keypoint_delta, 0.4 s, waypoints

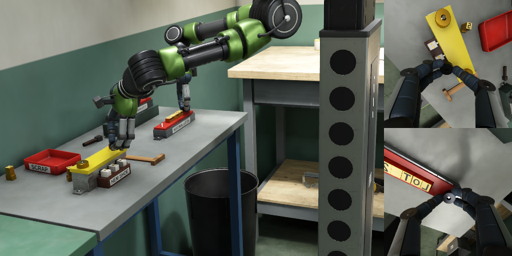R -51 466 1750, 0 100 0, -17 0 99, 16, tips 0 -17 145, 12 15 146, -12 17 146. L -221 419 1265, -31 94 11, -51 -26 82, 17, tips 0 17 145, 12 -17 146, -12 -17 146. Base. Camera 519, -2 30 95, 100 6 0

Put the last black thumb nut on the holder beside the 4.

R500501500498500515503500485t500511496i500494498m500489496 L523485661560517491538504512t500490496i500508497m500509497 B500500500
